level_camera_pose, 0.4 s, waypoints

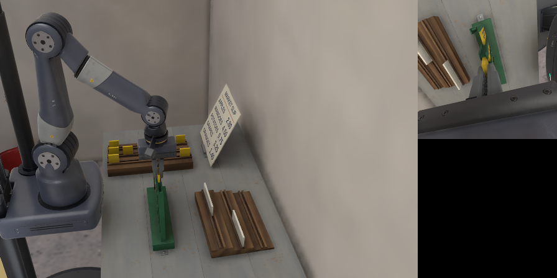R -139 879 1124, 0 100 0, -98 0 -18, 5. Base. Camera 1135, 1 55 83, 100 -2 0
R465720531500600500402500482005 B500500500

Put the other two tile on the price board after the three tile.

R465732531500600500402500482000
